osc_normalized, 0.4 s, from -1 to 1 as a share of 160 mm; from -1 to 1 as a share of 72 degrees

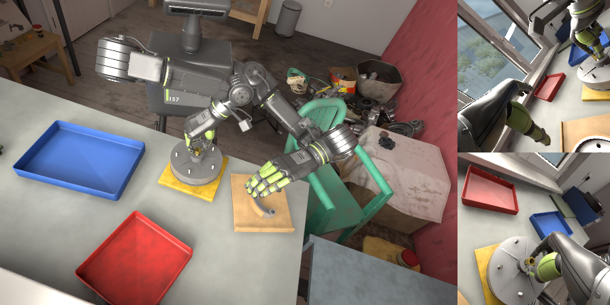R 330 44 116, -1 1 -100, 32 -95 -1, 6, tips 16 31 124, 16 60 125, 7 45 63, -10 42 56, -22 42 51. L 490 217 172, 28 -38 -88, -28 84 -46, 96, tips 15 12 123, 21 -106 124, 4 -106 125, -13 -107 122, -28 -104 102. Base. Camera 853 12 733, -64 16 -76, 4 99 16

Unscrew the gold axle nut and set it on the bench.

[0.006, 0.003, 0.008, 0.009, -0.007, 0.611, 1.00, 0.000, 0.000, 0.000, 0.000, 0.000, 0.000, 0.000, 0.000, 0.000, -0.006, 0.011, -0.004, 0.000, 0.000, 0.000, 0.000, 0.000, 0.000, 0.000, 0.000, 0.000, -1.00, 0.000, 0.000, 0.000, 0.000, 0.000, 0.000, 0.000, 0.000, 0.000, 0.000, 0.000, 0.000, 0.000, 0.000, 0.000, 0.000, 0.000, 0.000]
